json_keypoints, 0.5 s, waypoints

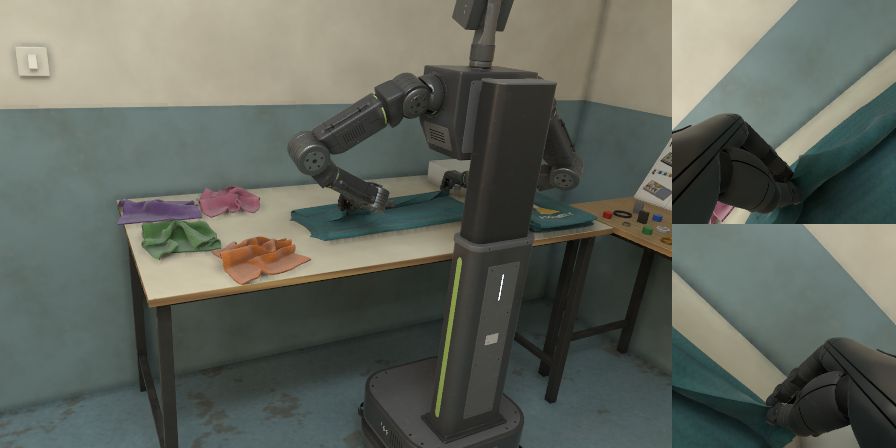R 458 -255 44, 57 0 -82, 82 4 57, 0, tips 12 34 105, 18 43 106, 2 41 105, -10 39 102, -23 40 92. L 335 224 55, 57 0 -82, -82 -4 -57, 0, tips 11 -31 106, 14 -44 106, 3 -43 106, -11 -38 102, -23 -40 92. Base. Camera -1191 1063 658, 83 -43 -36, -44 -90 6
{"right": {"points": [389.6, -254.9, 142.4, 449.4, -255.4, 37.9, 465.9, -254.6, 49.2], "thumb": [11.8, 33.6, 104.9], "index": [17.9, 42.8, 105.7], "middle": [1.5, 41.0, 105.1], "ring": [-10.5, 38.5, 102.5], "little": [-22.8, 39.6, 92.2]}, "left": {"points": [266.4, 223.8, 153.8, 326.3, 223.4, 49.4, 342.8, 224.1, 60.7], "thumb": [11.4, -31.3, 105.5], "index": [14.0, -43.8, 105.7], "middle": [3.3, -43.0, 106.2], "ring": [-10.6, -38.4, 102.3], "little": [-22.9, -40.1, 92.1]}, "base": [0.0, 0.0, 0.000]}

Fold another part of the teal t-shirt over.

{"right": {"points": [389.0, -254.8, 137.6, 448.4, -256.2, 32.8, 464.9, -255.5, 44.0], "thumb": [17.2, 66.5, 86.5], "index": [15.8, 23.4, 96.4], "middle": [4.0, 32.4, 100.2], "ring": [-10.4, 38.7, 102.4], "little": [-22.7, 39.5, 92.2]}, "left": {"points": [265.7, 223.9, 145.8, 325.3, 223.8, 41.2, 341.8, 224.5, 52.5], "thumb": [15.2, -54.8, 95.9], "index": [16.4, -31.5, 101.3], "middle": [3.8, -37.0, 103.0], "ring": [-10.6, -39.1, 102.2], "little": [-22.8, -40.5, 92.0]}}
